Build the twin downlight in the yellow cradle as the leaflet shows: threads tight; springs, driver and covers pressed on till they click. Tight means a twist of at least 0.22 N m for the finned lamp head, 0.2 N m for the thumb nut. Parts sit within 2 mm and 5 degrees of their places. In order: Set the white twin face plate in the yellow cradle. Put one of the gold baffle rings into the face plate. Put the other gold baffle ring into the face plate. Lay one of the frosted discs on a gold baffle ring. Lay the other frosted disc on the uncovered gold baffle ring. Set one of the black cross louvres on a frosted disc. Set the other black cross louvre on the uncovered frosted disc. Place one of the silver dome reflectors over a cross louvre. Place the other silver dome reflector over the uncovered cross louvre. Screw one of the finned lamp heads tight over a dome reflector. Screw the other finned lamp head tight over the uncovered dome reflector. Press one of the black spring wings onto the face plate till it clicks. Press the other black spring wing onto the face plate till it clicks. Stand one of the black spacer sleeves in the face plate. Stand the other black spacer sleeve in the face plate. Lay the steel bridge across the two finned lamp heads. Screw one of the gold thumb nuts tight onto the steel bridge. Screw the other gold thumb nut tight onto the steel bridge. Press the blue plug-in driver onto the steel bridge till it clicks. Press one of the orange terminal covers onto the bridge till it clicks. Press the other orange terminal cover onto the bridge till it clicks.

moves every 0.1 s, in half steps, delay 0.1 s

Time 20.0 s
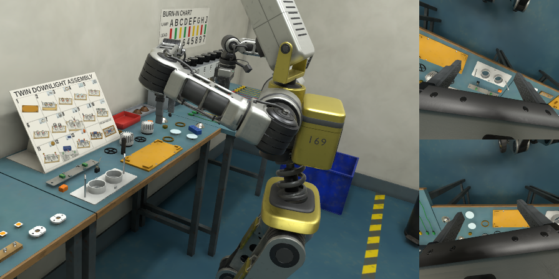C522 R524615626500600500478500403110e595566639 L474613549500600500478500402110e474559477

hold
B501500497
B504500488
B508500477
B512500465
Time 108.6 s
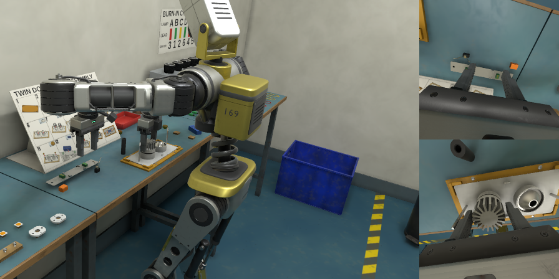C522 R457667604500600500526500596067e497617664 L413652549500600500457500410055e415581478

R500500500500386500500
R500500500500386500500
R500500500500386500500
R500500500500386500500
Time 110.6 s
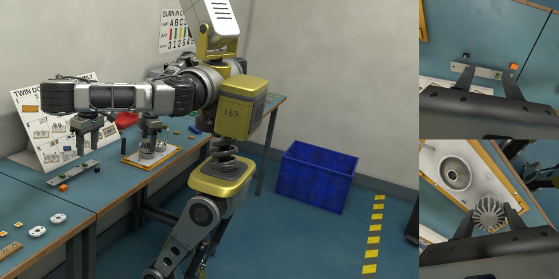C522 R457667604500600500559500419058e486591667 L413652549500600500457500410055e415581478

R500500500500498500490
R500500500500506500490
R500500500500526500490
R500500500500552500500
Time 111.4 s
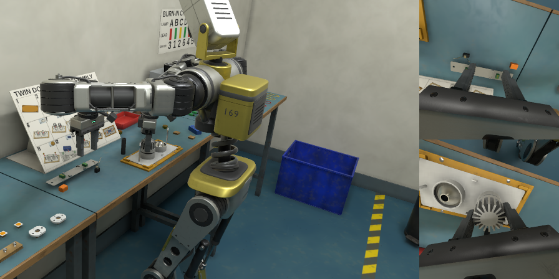C522 R457667604500600500496500400058e487594668 L413652549500600500457500410055e415581478

R500500500500618500500
R500500500500618500500
R500500500500618500500
R500500500500618500500e508520499
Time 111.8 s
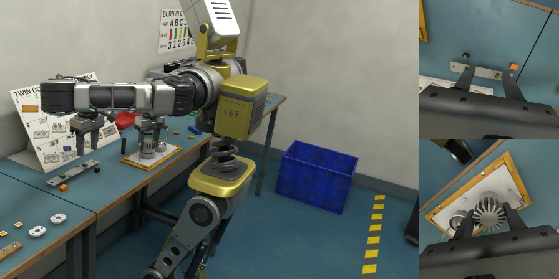C522 R457667604500600500420500441058e489600668 L413652549500600500457500410055e415581478

R500500500498618501500
R500500500498618501500
R500500500500618500500
R500500500500618500500
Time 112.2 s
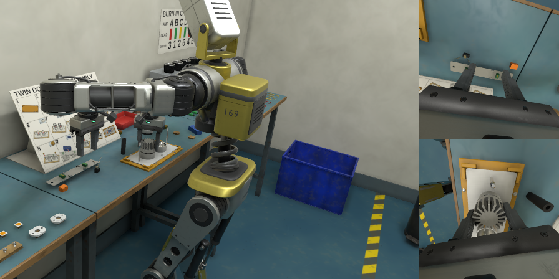C522 R456667604500600500403500525058e491605667 L413652549500600500457500410055e415581478

R500500500500618500500
R500500500500616500500
R500500500500616500500e509520496
R500500500500618500500
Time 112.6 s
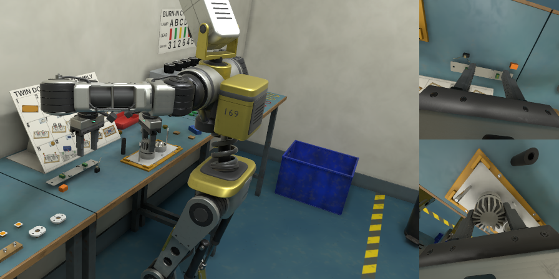C522 R456667604500600500458500591058e494611666 L413652549500600500457500410055e415581478

R500500500498618501500
R500500500498618501500
R500500500498618501500
R500500500498618501500
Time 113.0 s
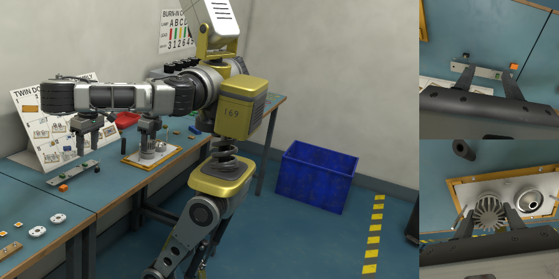C522 R456667604500600500534500594058e496617664 L413652549500600500457500410055e415581478

R500500500498618501500
R500500500498618501500
R500500500498618501500
R500500500501612502500
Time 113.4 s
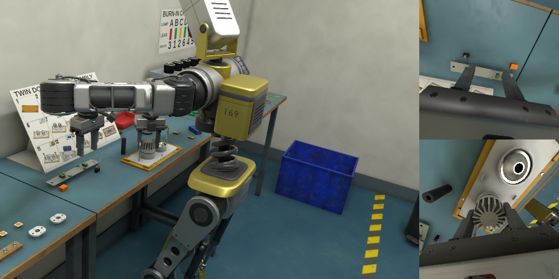C522 R456667604500600500597500522058e499623661 L413652549500600500457500410055e415581478

R500500500501592502500
R500500500500568500500e508514493
R500500500500536500500
hold
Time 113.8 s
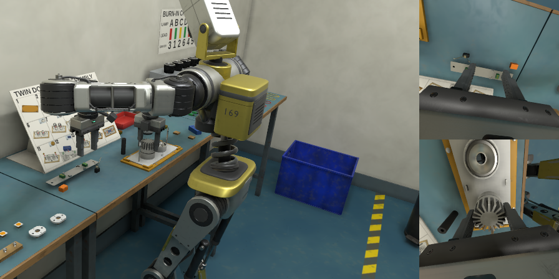C522 R456667604500600500592500462058e502629658 L413652549500600500457500410055e415581478

hold
R500500500501500502514
R500500500501500502509
R500500500500500500500
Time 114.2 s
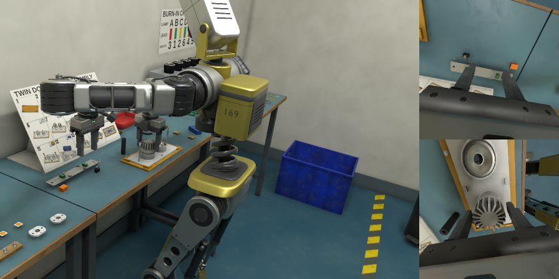C522 R456667604500600500592500460070e502629658 L413652549500600500457500410055e415581478

hold
R500500500500496500500
R500500500500476500500
R500500500500450500500
R500500500500420500500
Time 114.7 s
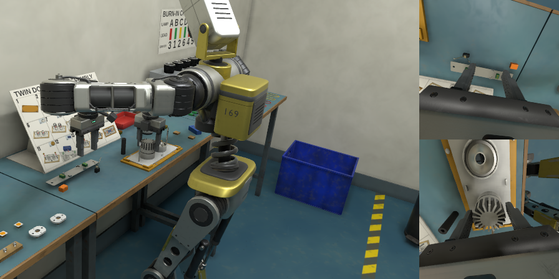C522 R456667604500600500594500467067e502628658 L413652549500600500457500410055e415581478

R500500500500398500500
R500500500500390500500
R500500500500388500500
R500500500500386500500
